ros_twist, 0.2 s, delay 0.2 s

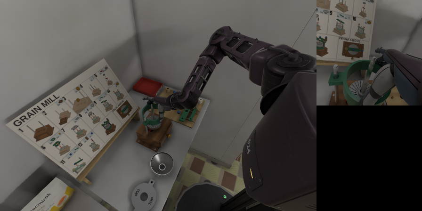R 443 -245 184, 42 27 -87, 75 -64 16, 81, tips 6 -18 99, 22 116 86, 2 92 106, -12 90 102, -18 32 45. Base. Camera 262 182 742, 22 -63 -74, -96 -29 -4

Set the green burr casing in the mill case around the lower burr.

twist: {linear: {x: -0.001, y: -0.003, z: -0.076}, angular: {x: 0.00, y: 0.00, z: 0.00}}
gripper: {position: 0.081}
thumb: {thumb_x: 0.000, thumb_y: 0.000, thumb_z: 0.000}
index: {index_x: 0.000, index_y: 0.000, index_z: 0.000}
middle: {middle_x: 0.000, middle_y: 0.000, middle_z: 0.000}
ring: {ring_x: 0.000, ring_y: 0.000, ring_z: 0.000}
little: {little_x: 0.000, little_y: 0.000, little_z: 0.000}
cmd_vel: {linear: {x: 0.000, y: 0.000}, angular: {z: 0.00}}
